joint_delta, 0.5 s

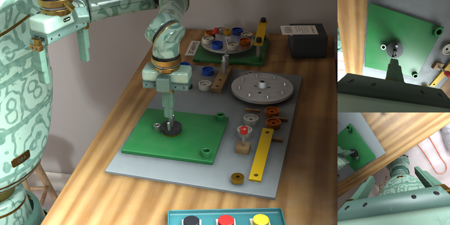R joints 137 12 -86 101 -90 114 -125, 349 12 295, 0 0 -100, 0 -100 0, 110. L joints 106 58 -94 120 128 -109 27, 437 249 92, 0 0 -100, 94 34 0, 0. Torso joints 266. Base. Camera 1135 -722 794, -50 70 -51, 82 57 -4

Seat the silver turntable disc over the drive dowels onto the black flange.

R499500500501500499500500 L519603509399536450436536 B500500500
